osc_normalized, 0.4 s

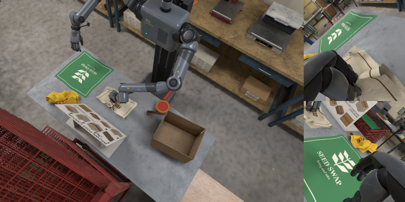R 388 -533 145, 0 1 -100, 91 40 1, 50, tips 17 14 124, 27 80 125, 6 80 124, -16 80 121. L 533 -54 21, 0 0 -100, 7 100 0, 0, tips 16 -36 123, 24 -52 125, 6 -52 125, -13 -48 121. Base. Camera 907 447 1299, -37 -19 -91, -58 81 7

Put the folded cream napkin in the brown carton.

[0.000, 0.000, 0.000, 0.000, 0.000, 0.000, -0.03, 0.000, 0.000, 0.000, 0.000, 0.000, 0.000, 0.000, 0.000, 0.000, 0.000, 0.000, 0.000, -0.001, 0.000, 0.260, 0.000, 0.000, 0.000, 1.00, 0.000, 0.000, 0.000, 0.000, 0.000, 0.000, 0.000, 0.000, 0.000, 0.000, 0.000, 0.000, 0.000, 0.000, 0.000]
